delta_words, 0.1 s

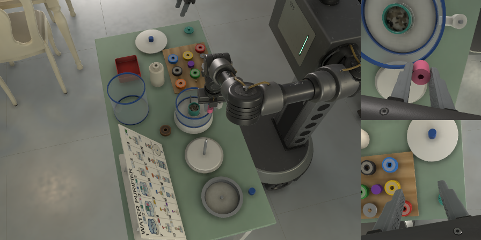R 0 1135 1237, -31 94 -13, -36 1 93, 51. L 123 1192 725, 0 100 0, 100 0 8, 25. Camera 2077, 0 87 49, 100 0 0

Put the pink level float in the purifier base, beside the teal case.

R right 0 L left 33 down 2 away 44 ccw 4 close 12
